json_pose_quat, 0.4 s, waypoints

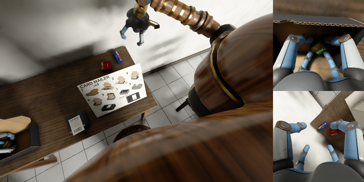R 658 -320 1168, 37 -3 -93, 5 100 -1, 112, tips 0 -66 179, 66 0 179, 0 66 179, -66 0 179. L 488 734 831, 13 -6 -99, -69 72 -13, 62, tips 0 41 179, 40 0 178, 0 -41 178, -41 0 179. Base. Camera 89 -27 1682, 37 -20 -91, -47 -88 0
{"right": {"position": [0.658, -0.320, 1.168], "rotation": [0.189, 0.024, 0.982, -0.011], "gripper": 0.112, "thumb": [0.000, -0.066, 0.179], "index": [0.066, 0.000, 0.179], "middle": [0.000, 0.066, 0.179], "ring": [-0.066, 0.000, 0.179]}, "left": {"position": [0.488, 0.734, 0.831], "rotation": [0.050, -0.374, 0.925, -0.051], "gripper": 0.062, "thumb": [0.000, 0.041, 0.179], "index": [0.040, 0.000, 0.178], "middle": [0.000, -0.041, 0.178], "ring": [-0.041, 0.000, 0.179]}, "base": [0.000, 0.000, 0.000]}

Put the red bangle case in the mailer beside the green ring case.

{"right": {"gripper": 0.113}, "left": {"position": [0.475, 0.730, 0.899], "gripper": 0.065, "thumb": [0.000, 0.044, 0.179], "index": [0.043, 0.000, 0.179], "middle": [0.000, -0.044, 0.179], "ring": [-0.044, 0.000, 0.179]}}
